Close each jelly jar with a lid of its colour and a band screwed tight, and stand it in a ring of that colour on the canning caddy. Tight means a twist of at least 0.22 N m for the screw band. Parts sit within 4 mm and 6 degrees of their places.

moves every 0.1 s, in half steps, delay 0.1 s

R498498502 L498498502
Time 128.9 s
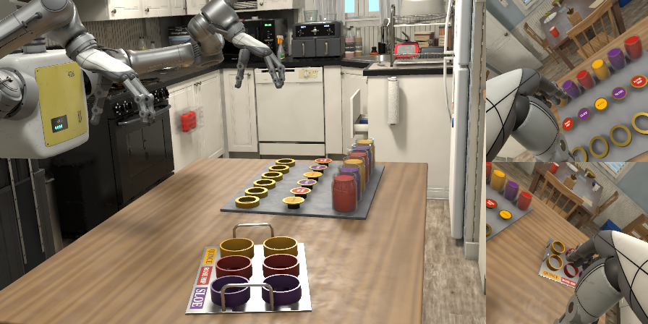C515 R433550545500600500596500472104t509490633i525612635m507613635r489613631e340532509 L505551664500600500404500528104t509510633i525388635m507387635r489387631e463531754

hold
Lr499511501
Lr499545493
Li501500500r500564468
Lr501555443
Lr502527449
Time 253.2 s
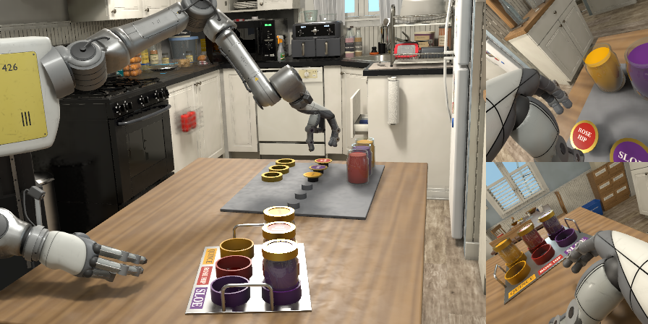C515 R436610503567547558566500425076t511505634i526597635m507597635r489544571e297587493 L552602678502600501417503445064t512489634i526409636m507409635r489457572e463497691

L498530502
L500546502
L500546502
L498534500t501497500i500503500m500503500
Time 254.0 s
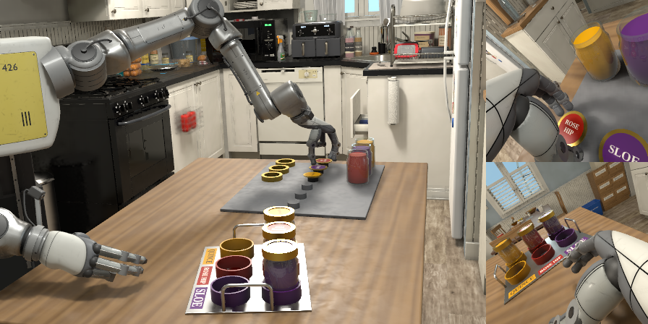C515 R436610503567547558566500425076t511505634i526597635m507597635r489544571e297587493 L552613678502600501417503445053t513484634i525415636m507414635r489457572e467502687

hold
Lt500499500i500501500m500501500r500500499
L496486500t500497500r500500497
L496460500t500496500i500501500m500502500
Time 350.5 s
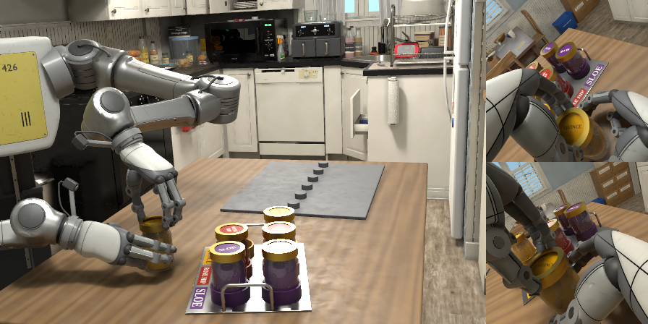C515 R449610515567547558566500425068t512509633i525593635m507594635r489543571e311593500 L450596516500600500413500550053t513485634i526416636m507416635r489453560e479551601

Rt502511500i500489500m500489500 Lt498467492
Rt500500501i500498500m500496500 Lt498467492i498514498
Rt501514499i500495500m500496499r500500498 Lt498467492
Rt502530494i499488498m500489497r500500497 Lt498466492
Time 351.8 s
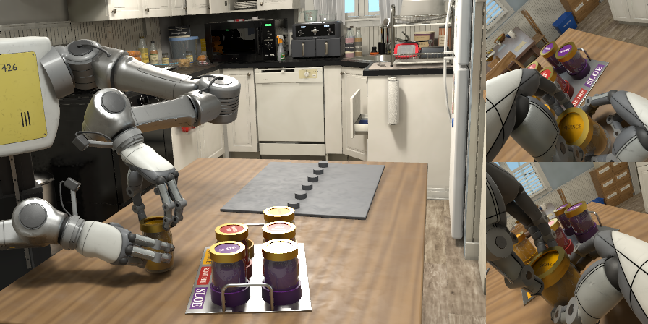C515 R449610515567547558566500425052t513517634i526585635m507586635r489545562e311593500 L450596515500600500415500553053t513485634i526416636m507416635r489453560e480551603

Rt504543486r500501498 L498498502500568500500t500501500i500499500m500499500
Rt504543486 L498498502500592500500
Rt504543486r500502499 L498498502500608500500t500496500i499502500m500501500r500503508e527454577
Rt504543486 L496498502500612502500t501488499i499506499m499505499r500503510
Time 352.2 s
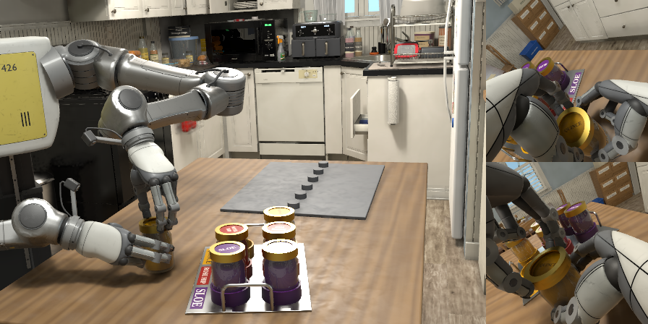C515 R449610515567547558566500425052t513517634i525585635m507586635r489545561e311593500 L450596515500600501453499588057t512487634i526414636m507414636r489453561e485544617

Rt504543486 L496498502500608502500t502477497i499512499m499511498r500502506
Rt504543486i498478496 L496498500498600502500t503467493i498518497m499517496r500500499e508436510
Rt504543486 L498498500498592502500t503467493i498518497
Rt504544486 L500498500500588502500t502470494i498516497m500514496r500500497
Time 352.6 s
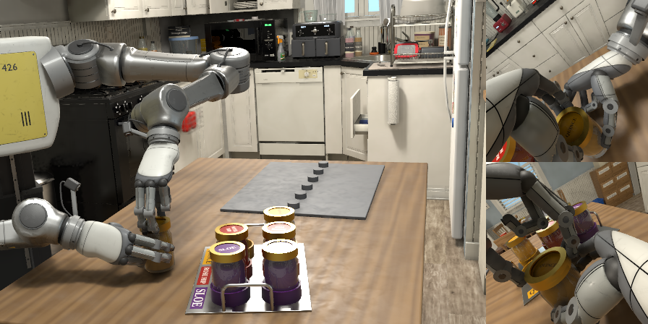C515 R449610515567547558566500425052t513517634i525585635m507586635r489547560e311593500 L450596515501600501529499596053t513484634i526415636m506416635r489456567e487531621

Rt504543486 L498496500500586502500t502474495i499514498m500512497r500499497
Rt504543486 L496496500500590502500t501479497i499511499m501509498
Rt504543486 L494496500500600502500t500482497i499509499m501507498r500499497
Rt504543486 L494498502502610502500t500485498i499508499r500499497
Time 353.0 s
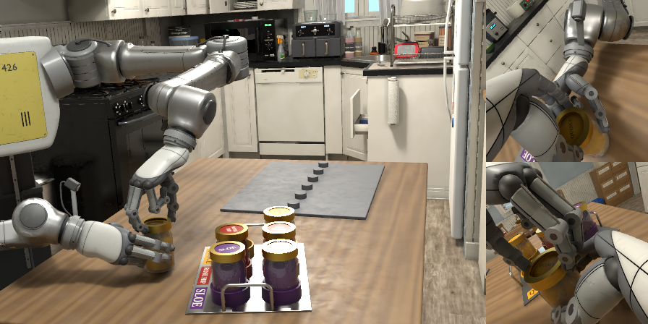C515 R449610515567547558566500424052t513517634i525585635m507586635r489547560e311593500 L450596515501600500582499557054t513484634i526415636m507416635r489455564e485531610

R496496500500500500500t504543486 L492498502502614500500t500486498i499508499m500506498
Rt504543486 L492496502502606500500t500492499i500505499m500504499r500500499
Rt504543486 L494496502502588500500t500498500i500501500m500501500r500501501
Rt504543486 L494496504502564500500t500499500i500499500m500499500r500501502e467504434
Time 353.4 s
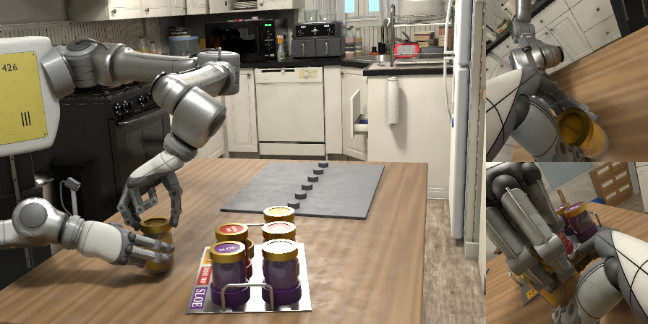C515 R449610514567547558565500424052t513517634i525585635m507586635r489547560e311593500 L450596515500600499598500482055t513486634i526415635m507416635r489454561e477536591

R498498504t504543486 L494496504502534500500t500499500
Rt504543486 L496498502502500498500t500499500i500498500m500499500
Rt504543486 L498498502502466498500t500501500i500498500m500499500
Rt504543486 L498498502500436500500t499503500i500495500m500495500e524500547
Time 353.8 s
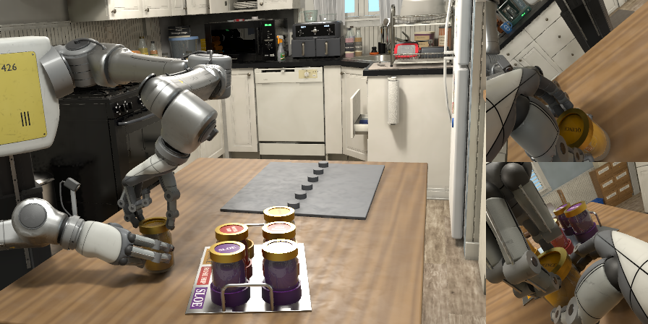C515 R449610515567547558566500424052t513517634i525585635m507586635r489547560e311593501 L449596515500600500596500472058t512488634i526413635m507414635r489455563e477535590

Rt503543486 L500500504500408500500t499507500i500493500m500492500r500501503
R498496502t503543486 L500500504500394500500i500495500r500501506e538484594
Rt503543486e504492492 L500498502498388500500t500503500r500501506
Rt503543486 L500498502496390500500t500499500m500499500r500501505
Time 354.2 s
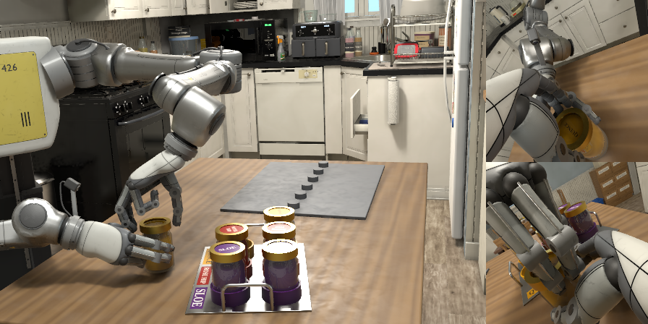C515 R449610515567547558566500424052t513517634i525585635m507586635r489547560e311593500 L450597515501600501594498535071t511493634i526407635m507407635r489456567e484531608

Rt503543486 L498498502496402502500
Rt503543486e504498500 L494498502498412502500r500500502e510500550
Rt503543486 L492498502498412500500e504550538
Rt503543486 L494500502498410500500e501584534
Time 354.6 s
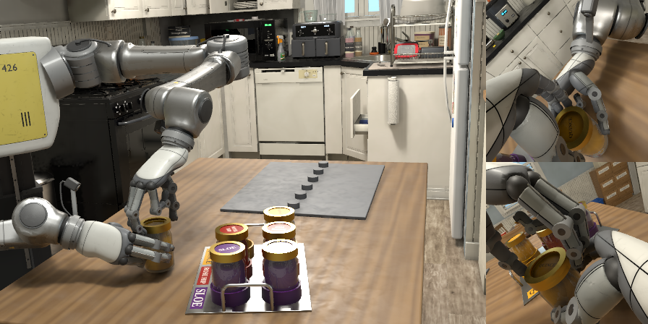C515 R449610515567547558566500425052t513517634i525585635m507586635r489547560e311592500 L450597515501600502548498588070t512492634i526407635m507406635r489457571e486532620

Rt503543486 L496500502496404500500
Rt503543486 L498498500496394498500
Rt503543486 L496498498498390498500
Rt503543486 L496498498498388498500
